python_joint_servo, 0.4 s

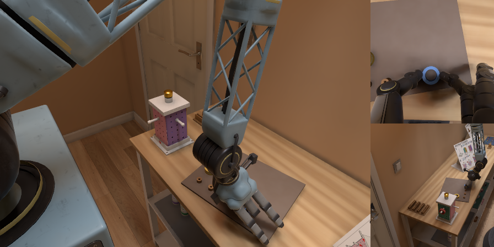R joints 1 56 -1 136 0 -35 89, 547 -18 853, 38 -2 -92, 1 -100 3, 39, tips 0 -35 176, 30 110 169, 0 27 177, -30 109 170. Torso joints 684. Base. Camera 158 -308 1474, 46 68 -57, 81 -58 -3
arm.servo_j([0.009, 0.975, -0.023, 2.381, -0.009, -0.607, 1.545])
arm.gripper.move(0.039)
arm.move_thumb(0.000, -0.035, 0.176)
arm.move_index(0.030, 0.110, 0.169)
arm.move_middle(0.000, 0.027, 0.177)
arm.move_ring(-0.030, 0.109, 0.170)
torso.move(0.684)
base.move(0.000, 0.000, 0.000)

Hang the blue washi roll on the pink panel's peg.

arm.servo_j([0.003, 0.947, -0.025, 2.394, 0.000, -0.592, 1.541])
arm.gripper.move(0.024)
arm.move_thumb(0.000, -0.025, 0.173)
arm.move_index(0.030, 0.103, 0.174)
arm.move_middle(0.000, 0.014, 0.173)
arm.move_ring(-0.030, 0.102, 0.173)
